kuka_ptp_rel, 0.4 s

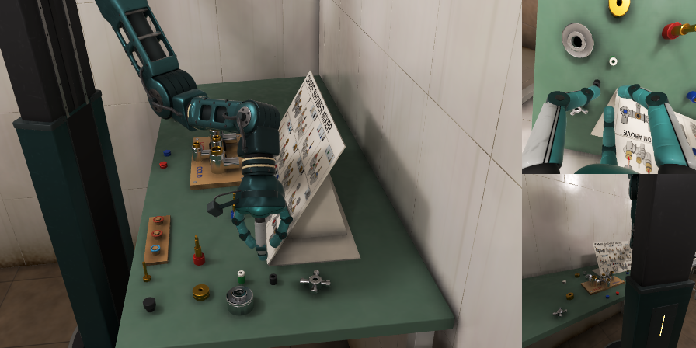R joints 31 31 70 -28 -74 -133, 500 -304 928, 0 2 -100, -24 97 2, 31, tips 0 -24 152, 21 12 153, -21 12 152. Torso joints 786. Base. Camera 727 -1060 1544, -25 83 -50, 97 26 -5

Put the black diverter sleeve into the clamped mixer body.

PTP_REL {A1 0.08, A2 4.72, A3 -12.47, A4 -1.07, A5 7.63, A6 2.11}
GRIP(31.6)
